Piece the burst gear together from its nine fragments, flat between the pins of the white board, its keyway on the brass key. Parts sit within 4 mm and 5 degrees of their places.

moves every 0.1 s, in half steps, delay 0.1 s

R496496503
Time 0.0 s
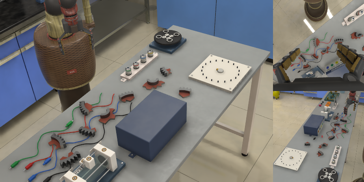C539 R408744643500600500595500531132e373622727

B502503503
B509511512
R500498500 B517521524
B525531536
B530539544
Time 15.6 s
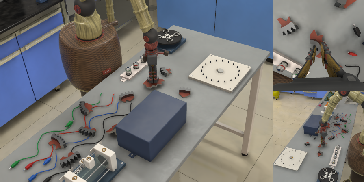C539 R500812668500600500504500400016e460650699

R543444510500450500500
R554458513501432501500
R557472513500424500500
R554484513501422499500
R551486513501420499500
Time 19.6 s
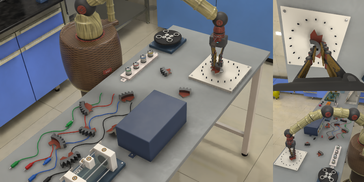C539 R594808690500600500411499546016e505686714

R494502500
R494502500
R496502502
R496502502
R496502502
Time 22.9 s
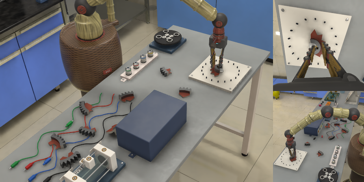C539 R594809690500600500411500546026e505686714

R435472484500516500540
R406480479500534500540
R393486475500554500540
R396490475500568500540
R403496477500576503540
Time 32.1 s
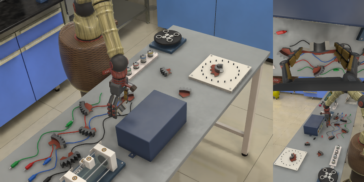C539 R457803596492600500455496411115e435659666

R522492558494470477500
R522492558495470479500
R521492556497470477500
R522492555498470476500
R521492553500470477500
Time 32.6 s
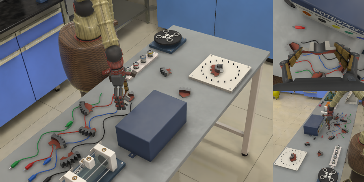C539 R463802611511599495481497402115e431650675

R521494553501472476500
R524494553502472474500
R527494553502472474500
R529492553504470473500
R531492555505470474500
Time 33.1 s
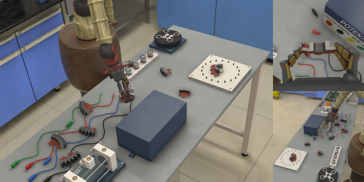C539 R469801624532595500506498400115e427649681

R532494553506472473500
R534494554509472473500
R535494553511472471500
R535494553511472471500
R536496552512474473500
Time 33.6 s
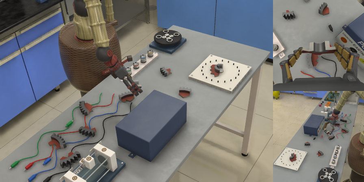C539 R477801638550585516532499405115e425654681

R539496551515474473500
R542496551515474473500
R542496551516474471500
R544496550518476473500
R545498551521476473500
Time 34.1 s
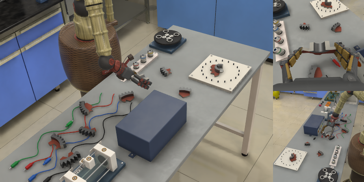C539 R487801651562569538553500415116e428662675

R546498550522478474500
R548498551522478474500
R549500553522480474500
R552504555524482475500
R552516555522488480500
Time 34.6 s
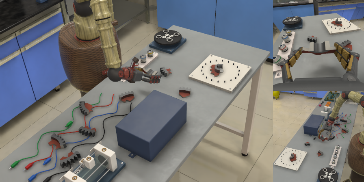C539 R500801664564546562569500428116e436676666

R548526551517494485500
R530534535508498491500
R515534517504500496500
R502522504
hold
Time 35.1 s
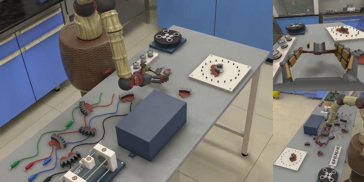C539 R510809674564532570574501433116e446690662

hold
hold
hold
R499496501
R497496500499500499500
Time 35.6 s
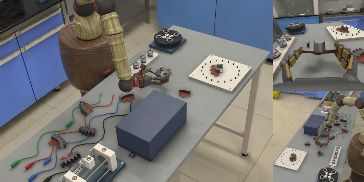C539 R510810674564531570574501432116e446692662

hold
hold
R496496502
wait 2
R497496500
hold
R497498500
R497502500
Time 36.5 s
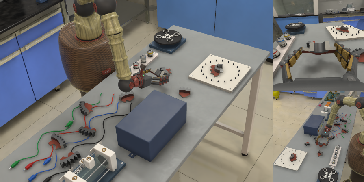C539 R510810674564531570574500432116e446692662

R496504502
R496506502
R497508500
R499508501
R499508501
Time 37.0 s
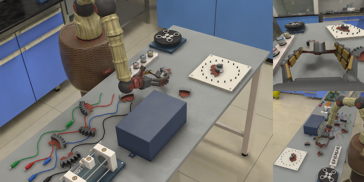C539 R509813674564531570574500432116e446694661

R499508501
R497508500
R496504499497500503500
R494502497494500506500
R493504496492500509500
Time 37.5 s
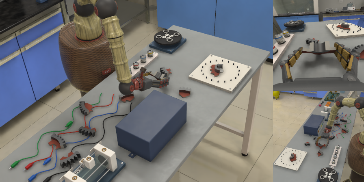C539 R509816674564533570574500432116e447696660

R493504496487500510500
R491504497485500513500
R491502497482500516500
R491502497481500517500
R494500494479500519500
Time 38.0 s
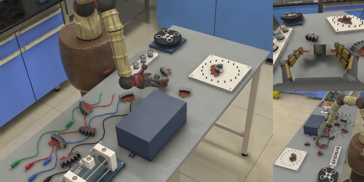C539 R508817672560548565573500432116e446689664

R493500496479500519500
R493500496478500520500
R493502496476500522500
R494502497476498522500
R494504497475498523500
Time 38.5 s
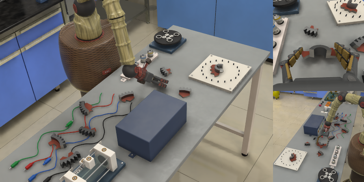C539 R507819671549569553573500432116e448677672

R496504496475500523500
R496502496474500525500
R493502496474500525500
R494502497474500525500
R494504497472500526500
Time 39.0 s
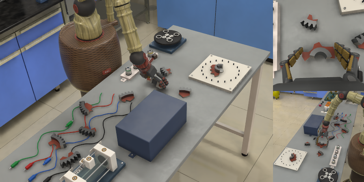C539 R506821670532588535573501432116e452667682

R494504497469498526500
R494504497469498526500
R496506499472500526500
R496506499475500523500
R497504500479498522500
